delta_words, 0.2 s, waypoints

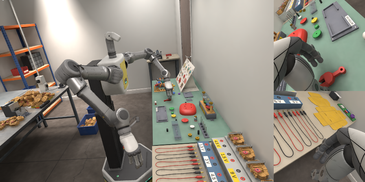R -94 638 646, 0 100 0, 36 0 -93, 22, tips 15 31 134, 26 70 136, 7 70 135, -11 43 71. L 205 761 1579, 0 100 0, -13 0 99, 57, tips 13 -14 134, 26 -88 135, 7 -87 135, -11 -43 71. Base. Camera 807, -6 38 92, 99 15 0

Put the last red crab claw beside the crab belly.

R right 0 open 1t500500500i500500500r500501499 L right 1 down 11 close 9t501496500i500505500m500505500r500500500 B500500500
